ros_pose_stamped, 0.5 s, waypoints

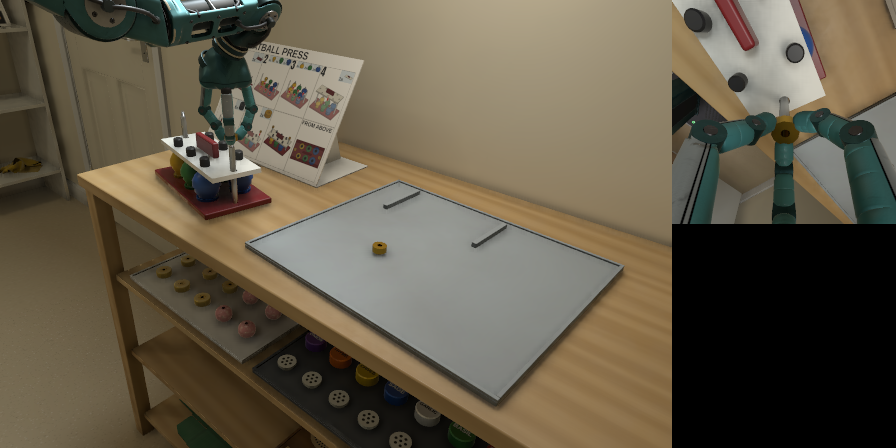R 341 451 160, 1 1 -100, 99 -17 1, 19, tips 0 -17 152, 16 9 152, -15 9 152. Base. Camera 688 -437 468, -13 87 -47, 99 17 3
pose: {position: {x: 0.3414, y: 0.4511, z: 0.1600}, orientation: {x: 0.764, y: 0.646, z: 0.007, w: 0.000}}
gripper: {position: 0.0188}
thumb: {thumb_x: 0.0000, thumb_y: -0.0170, thumb_z: 0.1516}
index: {index_x: 0.0160, index_y: 0.0093, index_z: 0.1518}
middle: {middle_x: -0.0152, middle_y: 0.0088, middle_z: 0.1515}
base: {forward: 0.0000, left: 0.0000, turn_left: 0.000}

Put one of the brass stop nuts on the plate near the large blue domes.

pose: {position: {x: 0.3412, y: 0.4513, z: 0.1535}, orientation: {x: 0.764, y: 0.645, z: 0.007, w: 0.000}}
gripper: {position: 0.0032}
thumb: {thumb_x: 0.0000, thumb_y: -0.0008, thumb_z: 0.1436}
index: {index_x: -0.0060, index_y: -0.0048, index_z: 0.1377}
middle: {middle_x: 0.0056, middle_y: -0.0031, middle_z: 0.1397}
base: {forward: -0.0001, left: 0.0000, turn_left: 0.000}
